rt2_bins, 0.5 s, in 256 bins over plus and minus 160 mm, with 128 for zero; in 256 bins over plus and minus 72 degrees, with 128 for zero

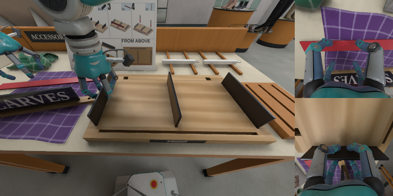R 388 107 57, 0 3 -100, -64 77 3, 25, tips 0 -19 123, 19 0 122, 0 19 123, -19 0 122. L 528 426 61, -1 0 -100, 74 -67 0, 74, tips 0 44 123, 43 0 123, 0 -43 123, -44 0 123. Base. Head -5 47. Camera 156 -7 268, 68 -6 -73, -9 -100 0

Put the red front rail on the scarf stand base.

0 128 128 128 128 128 128 202 128 128 129 127 128 129 128 127 129 129 128 129 128 128 128 128 128 128 105 128 128 128 128 128 128 128 128 128 128 128 128 128 128 128 128 128
